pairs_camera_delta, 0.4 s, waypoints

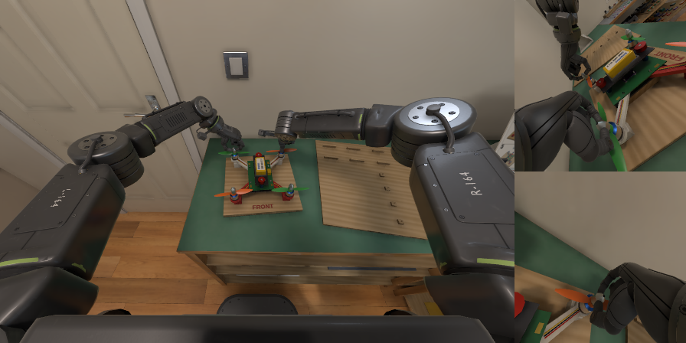R 100 -92 691, 0 64 77, 27 -74 62, 5, tips 13 27 90, 16 50 92, 5 37 52, -9 36 47, -18 35 43. L -91 -83 685, 0 64 77, -99 8 -7, 5, tips 17 -26 91, 15 -50 93, 5 -37 53, -8 -36 47, -18 -35 43. Base. Head 0 50. Camera 564, 0 -64 -77

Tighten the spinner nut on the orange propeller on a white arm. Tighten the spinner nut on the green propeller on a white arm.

R: position x=+0 y=+1 z=+0 rotation rx=-0.1 ry=+2.8 rz=+2.9 grip=-5 thumb thumb_x=+6 thumb_y=+16 thumb_z=-9 index index_x=+2 index_y=-16 index_z=-10 middle middle_x=+0 middle_y=+0 middle_z=+0 ring ring_x=+0 ring_y=-1 ring_z=+0 little little_x=+0 little_y=+0 little_z=+0 | L: position x=-1 y=+1 z=+1 rotation rx=-0.1 ry=-0.6 rz=-0.8 grip=+5 thumb thumb_x=+0 thumb_y=+3 thumb_z=+0 index index_x=+0 index_y=-4 index_z=-1 middle middle_x=+0 middle_y=+0 middle_z=+1 ring ring_x=+0 ring_y=+1 ring_z=+0 little little_x=+0 little_y=+0 little_z=+0 | base forward=+0 left=+0 turn_left=+0.0
